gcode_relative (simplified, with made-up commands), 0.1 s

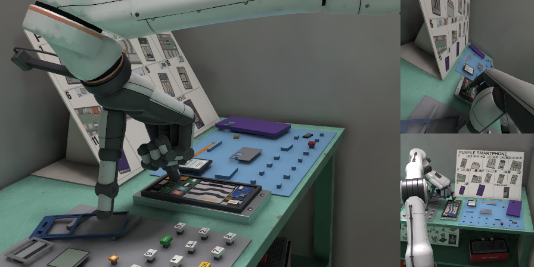R 690 111 804, 0 5 -100, -8 -100 -5, 99, tips 21 -15 175, 21 148 176, 9 62 105, -14 57 94, -30 55 85. Base. Camera 281 654 1098, 47 -83 -30, -88 -47 -5

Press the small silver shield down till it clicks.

G91 G1 X-2.6 Y-0.4 Z-0.8 A-0.3 B0.1 C2.0 S100.1
M100 (index) 1.0 1.1 -0.4
